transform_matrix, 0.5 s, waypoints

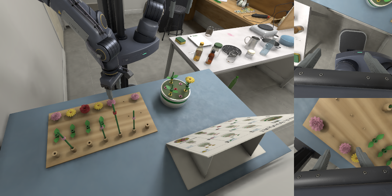R 415 -286 119, 0 0 -100, 54 -84 0, 65. L 296 192 351, 0 0 -100, 0 -100 0, 110. Camera 863 -456 632, -49 41 -76, 59 81 6
right matrix: 0.839 0.544 0.002 0.415 0.544 -0.839 0.001 -0.286 0.002 0.001 -1.000 0.119; gripper: 0.065
left matrix: 1.000 0.000 -0.002 0.296 0.000 -1.000 0.000 0.192 -0.002 0.000 -1.000 0.351; gripper: 0.110

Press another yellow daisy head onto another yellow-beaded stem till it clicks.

right matrix: 0.823 0.568 -0.002 0.373 0.568 -0.823 -0.003 -0.371 -0.003 0.001 -1.000 0.082
left matrix: 1.000 0.000 -0.001 0.296 0.000 -1.000 0.001 0.192 -0.001 -0.001 -1.000 0.351
